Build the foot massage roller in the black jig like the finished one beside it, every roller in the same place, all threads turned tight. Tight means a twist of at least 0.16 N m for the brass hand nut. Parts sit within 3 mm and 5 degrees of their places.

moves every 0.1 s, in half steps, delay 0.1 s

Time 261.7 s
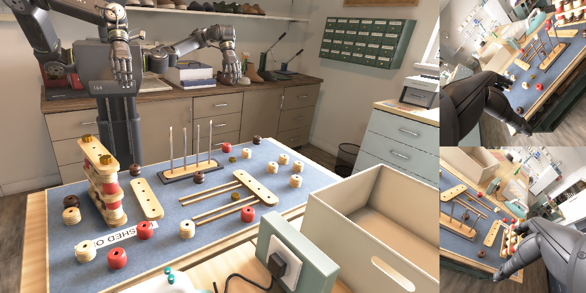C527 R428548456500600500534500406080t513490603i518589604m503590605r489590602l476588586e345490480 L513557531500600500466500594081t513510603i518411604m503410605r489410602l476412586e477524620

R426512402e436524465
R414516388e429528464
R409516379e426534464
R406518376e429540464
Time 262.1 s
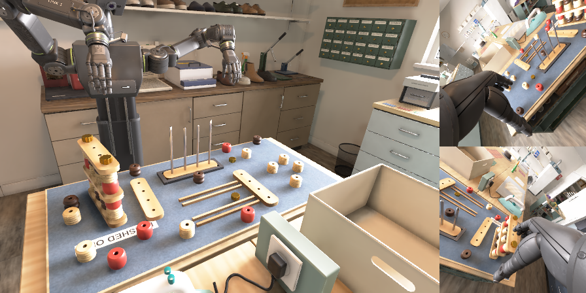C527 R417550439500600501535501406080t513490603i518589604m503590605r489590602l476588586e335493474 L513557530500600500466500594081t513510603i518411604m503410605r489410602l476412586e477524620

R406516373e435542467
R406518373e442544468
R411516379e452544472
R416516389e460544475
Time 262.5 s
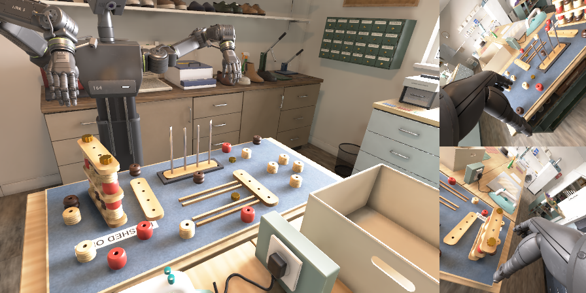C527 R401553418500600501535501406080t513490603i518589604m503590605r489590602l476588586e323500468 L513557530500600500466500594081t513510603i518411604m503410605r489410602l476412586e477524620

R430512409e472536480
R446508433e482526487
R466504458
R481502479
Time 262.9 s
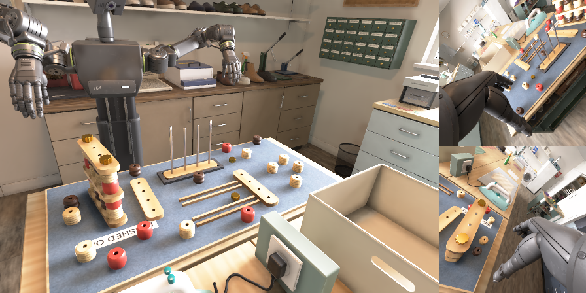C527 R390555402500600501535501406080t513490603i518589604m503590605r489590602l476588586e317507464 L513557530500600500466500594081t513510603i518411604m503410605r489410602l476412586e477524620

hold
hold
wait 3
R496498504
R496496504
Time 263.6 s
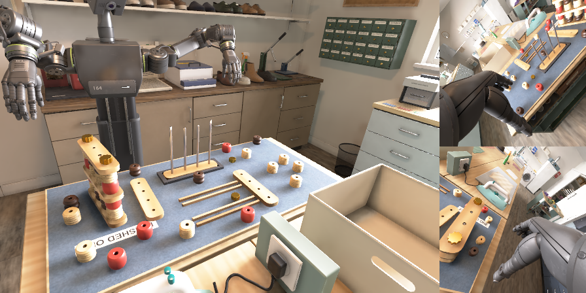C527 R389555401500600500534500406080t513490603i518589604m503590605r489590602l476588586e317508464 L513557530500600500466500594081t513510603i518411604m503410605r489410602l476412586e477524620

hold
hold
hold
R496498501
R496488501e499490499 L497488503e500488500
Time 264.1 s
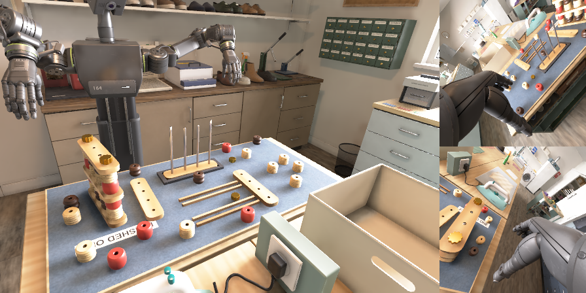C527 R389555401500600500534500406080t513490603i518589604m503590605r489590602l476588586e317507464 L513557530500600500466500594081t513510603i518411604m503410605r489410602l476412586e477524620

R496472501e500474500 L497472503e500472500
R497454503e501458499 L497452503e501458499
R497440503e503448500 L496438501e503448497
R497436503e503446500 L496434501e503446497
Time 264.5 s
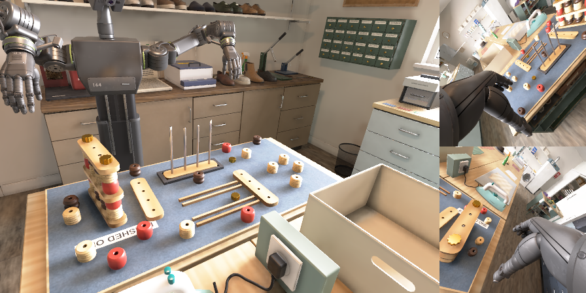C527 R389550401500600500534500406080t513490603i518589604m503590605r489590602l476588586e317504464 L513552530500600500466500594081t513510603i518411604m503410605r489410602l476412586e477521621

R497440500e503448500 L497440500e503446497
R497446500e501450499 L499446501e501448499
R499452501e501450499 L497452500e501448499
R497462503e500452497 L496460501e499450501
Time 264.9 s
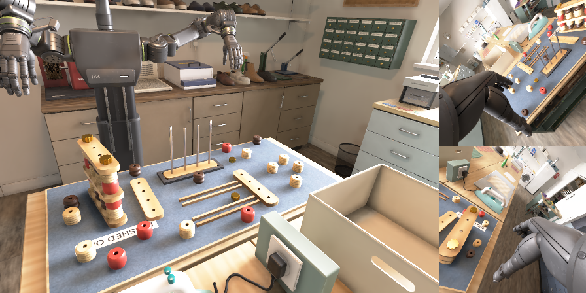C527 R389539401500600500534500406080t513490603i518589604m503590605r489590602l476588586e317493464 L513541530500600500466500594081t513510603i518411604m503410605r489410602l476412586e477510620

hold
R496490501
hold
hold
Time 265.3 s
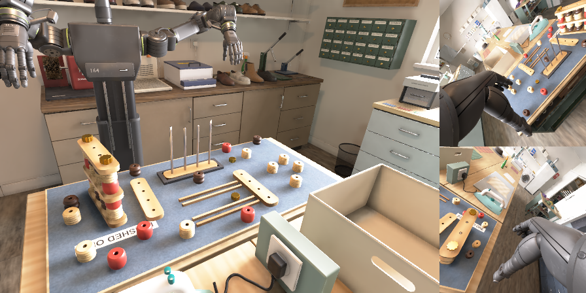C527 R389537401500600500534500406080t513490603i518589604m503590605r489590602l476588586e317489464 L513538530500600500466500594081t513510603i518411604m503410605r489410602l476412586e477506621

L499498501
hold
hold
B503503502
B510509507
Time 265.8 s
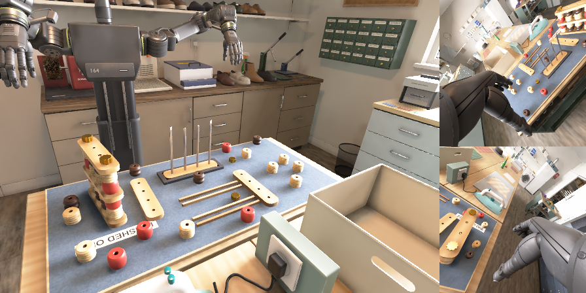C527 R389537401500600500534500406080t513490603i518589604m503590605r489590602l476588586e317489464 L513538530500600500466500594081t513510603i518411604m503410605r489410602l476412586e477506620

B520519513
B529528519
B537535523
B542539526
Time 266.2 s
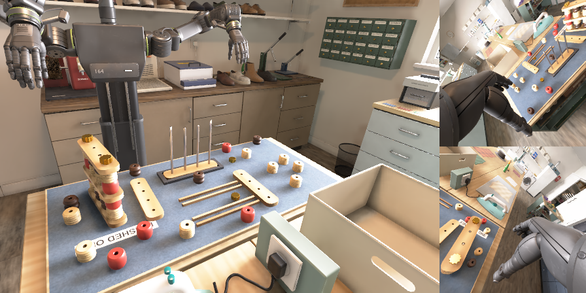C527 R402536398501600500538500407080t513490603i518589604m503590605r489590602l476588586e330489457 L521537531501600500462500593081t513510603i518411604m503410605r489410602l476412586e485506619

B544542528
B543542529
B540539527
B536534524
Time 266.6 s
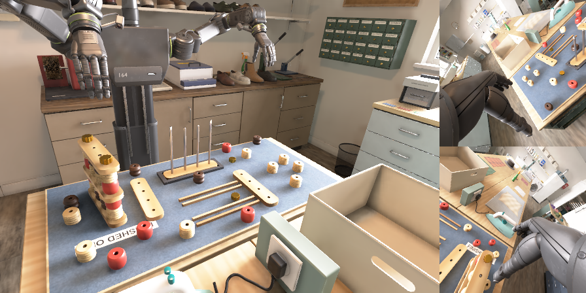C527 R442537388500600500545501411080t513490603i518589604m503590605r489590602l476588586e362489443 L550539532500600500455499589081t513510603i518411604m503410605r489410602l476412586e503506617

B530528520
B521520514
B511511507
hold
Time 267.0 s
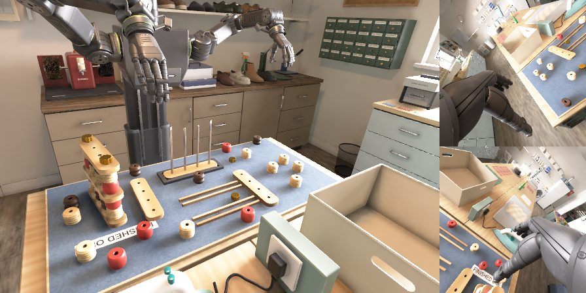C527 R471537385499600500551501414080t513490603i518589604m503590605r489590602l476588586e387489434 L569539535499600500449499586081t513510603i518411604m503410605r489410602l476412586e516506618

hold
hold
hold
hold
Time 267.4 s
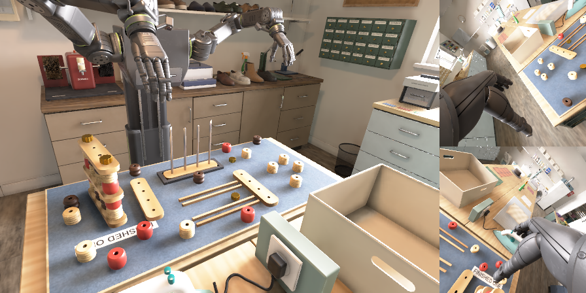C527 R469536386500600500551500414080t513490603i518589604m503590605r489590602l476588586e387489434 L567538536500600500449500586081t513510603i518411604m503410605r489410602l476412586e517506617

hold
hold
hold
hold
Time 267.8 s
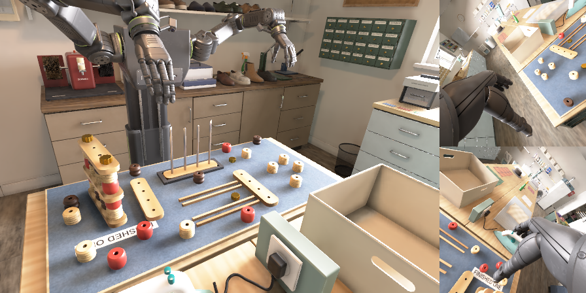C527 R471537385500600500551500414080t513490603i518589604m503590605r489590602l476588586e388489434 L569539535499600500449500586081t513510603i518411604m503410605r489410602l476412586e517506617

hold
hold
hold
E491504
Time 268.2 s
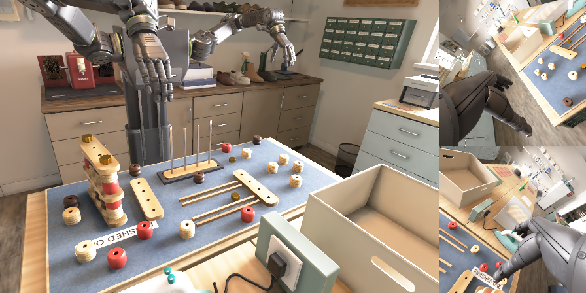C527 R470536385500600500551500414080t513490603i518589604m503590605r489590602l476588586e388489434 L568538535500600500449500586081t513510603i518411604m503410605r489410602l476412586e517506617

E468514
E438527
E417536
E417537
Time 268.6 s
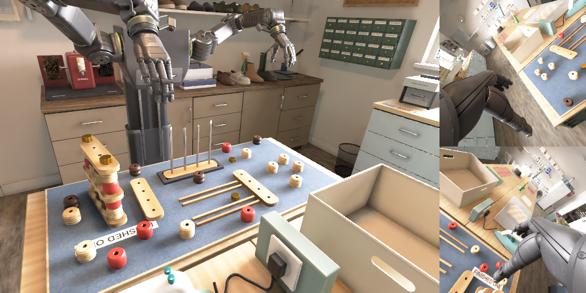C527 R470536385500600500551500414080t513490603i518589604m503590605r489590602l476588586e388489434 L568538535500600500449500586081t513510603i518411604m503410605r489410602l476412586e517506617

E439527
hold
hold
hold
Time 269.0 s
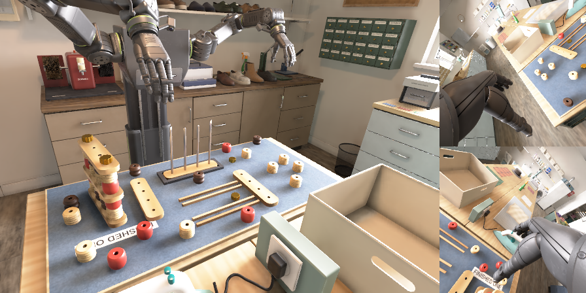C527 R470537385500600500551500414080t513490603i518589604m503590605r489590602l476588586e388489434 L568538535500600500449500586081t513510603i518411604m503410605r489410602l476412586e517506617

hold
hold
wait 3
Li501500500r500511501l500503502
Lm501500500r500539494l501520506
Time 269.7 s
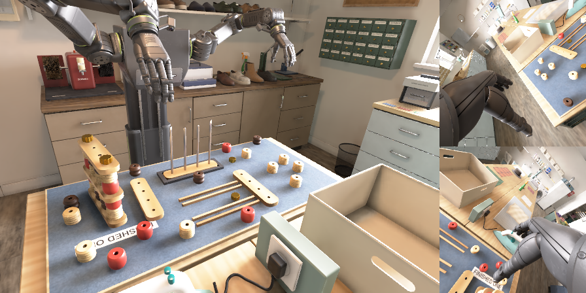C527 R470536385500600500551500414080t513490603i518589604m503590605r489590602l476588586e388489434 L568538535500600500449500586081t513510603i518411604m503410605r489413603l476413586e517506617

Li502500500m502500500r501551474l505547495
Lr502539459l506550470
Lr502517462l504530461
Lr500503480l501506473
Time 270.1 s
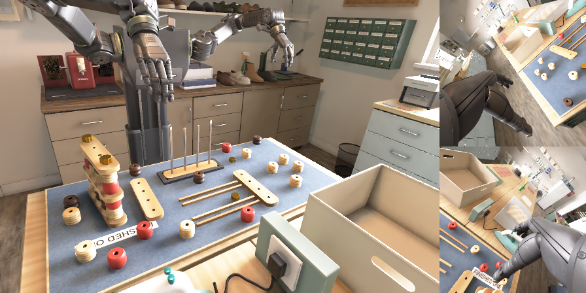C527 R470536385500600500551500414080t513490603i518589604m503590605r489590602l476588586e388489434 L568538535500600500449500586081t513510603i520411604m505410605r491466563l482468562e517506617

Lr500500493l500499489
Lr500500498
hold
Ri501500500r500489501l500497502 Ll500500499
Rm501500500r500467495l501480506 Lr500500499l500500499
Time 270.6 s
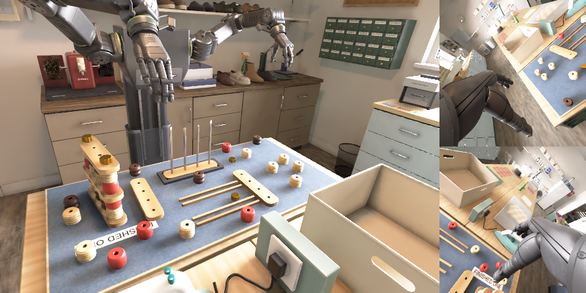C527 R470536385500600500551500414080t513490603i518589604m503590605r489589602l476588586e388489434 L568538535500600500449500586081t513511603i520411604m505410605r491466556l482467551e517506617

Ri502500500m502500500r501449473l505453495
Rr502458459l506450470
Rr502481461l504470461
Rr501496482l500494473
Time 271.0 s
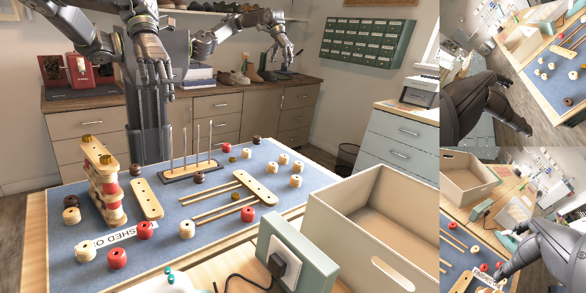C527 R470536385500600500551500414080t513490603i520589604m505590605r491534569l482534570e388489434 L568538535500600500449500586081t513511603i520411604m505410605r491466555l482467550e517506617

Rl500501489
Rt500501500i500497501m500499500r500500497l501501496 Lt500499500i500503501m500501500
R489510510501500498500t500506501i500491501m500493500 L489504491499504502500t500494501i500509501m500507500
R480526521503498495500t500512501i500486501m500488500l500500499 L480514479498508503500t500488501i500514501m500512500
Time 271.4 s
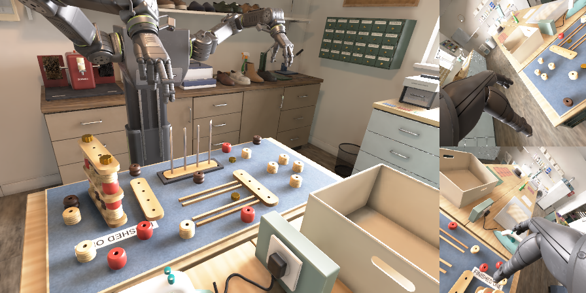C527 R470537385500600500551500414080t513490603i520587605m505589605r492533557l482533551e387489434 L568538535500600500449500586081t513510603i520413605m505411605r491466555l482467550e517506617

R467550539505498491500t500508501m500488500e445526490 L463530457497514505500t500492501m500512500
R454574554508496486500t500506500i500497500m500495500e424542487 L449544437496520507500t500494500i500503500m500505500
R443594568510496483500t500505500i500499500m500496500 L433558418494526510500t500495500i500501500m500504500
R435608578511496481500t500508501i500497500m500497500l500500499e398570490 L425566404495530513500t500492501i500503500m500503500l501500499
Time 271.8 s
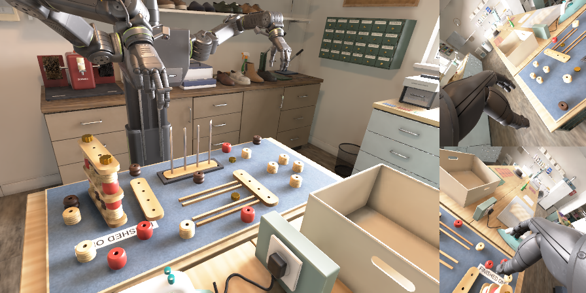C527 R465546392505600503552500415062t513501604i520575606m505577605r492533555l482533550e376494433 L562544527496600499457500590063t513499604i520425606m505423605r491466555l482467550e522508615

R432616585514494480500t500501500i500501500m500499500e396586494 L419572398493534515500t500499500i500499500m500501500l501500500
R430620589514494480500t500506500i500498500m500497500e398590502 L418574395495534516500t500494500i500502500m500503500
R432620590515494479500t501517498i499492500m500491499r500501498l501500498e401600510 L418576395495534516500t501483498i499508500m500509499r500499498l500500498
R429620591515494479500t500498500i500500499m501500500r500501500l501500500e401600522 L418576395495534516500t500501500i500500499m500499500r500500501l500500499
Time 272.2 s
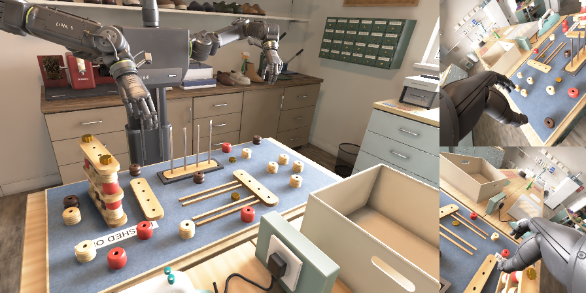C527 R456563404515598509554499416056t513506605i520574606m505574605r492533555l482533550e363505432 L551555512489599498472499596056t513494605i520426606m505426605r491466555l482467550e532511608

R429620591517494480500t499493500i500503500m500503500r500500501l500500501e412598531 L418576392495536516500i500497500m500497500r500500501l500500501
R429618591516494481500t499490500e413594541 L418576392496536514500l500500501
R430618589516494481500 L418576392498534515500
R430618589514496480500 L418576392498534515500
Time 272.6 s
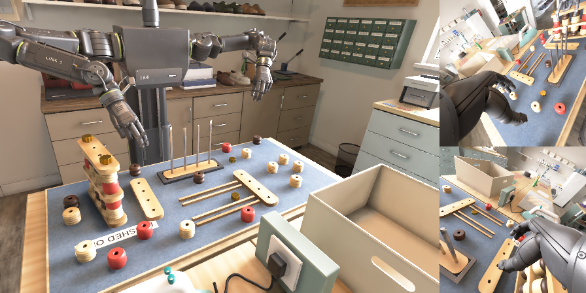C527 R445583419526595518557500418056t512506605i520574606m505574605r492534556l482533550e347522437 L537568494479598499493499600056t513494605i520426606m505426605r492466556l482467550e547524592

R435614585514496480500 L418576392500534516500
R439606578513496482500 L419576391501534514500
R449586565511494486500 L419576391501534514500
R460566551508496491500 L419578391502534515500e491590355
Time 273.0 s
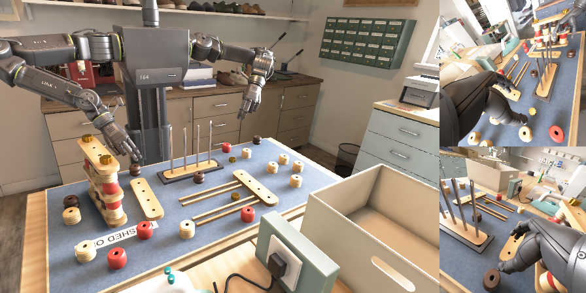C527 R433604435537589527559500419057t512504604i520574606m505574605r492534556l482533550e334534447 L522582474469595506515499599057t513495605i520426606m505426605r492466556l482467550e554548564

R475540534506496494500 L419576391502534515500e477580356
R487520518 L419576391503534514500
L419576391504534512500
L419578391504534512500
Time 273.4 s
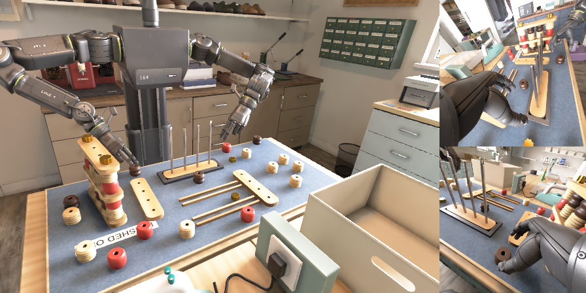C527 R429611440540587530560500420057t512504604i520574606m505574605r492534556l482533550e333536449 L510593457463592513533500595057t513495605i520426606m505426605r492466556l482467550e551558546

L424572398504532512500
L430568407504530512500
L442554426504524509500
L456540445501518505500
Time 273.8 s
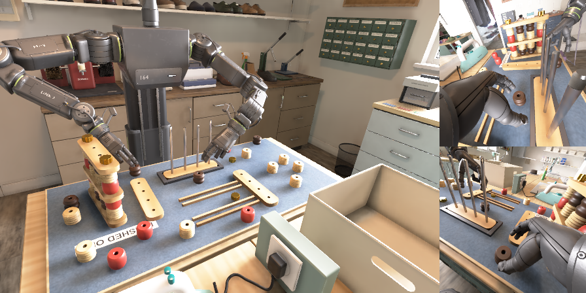C527 R429611440540587530561500420057t512504604i520574606m505574605r492534556l482533550e333536449 L497606440460588524550499586057t513495605i520426606m505426605r492466556l482467550e539567522

L475524468501510503500
hold
L498502496
hold
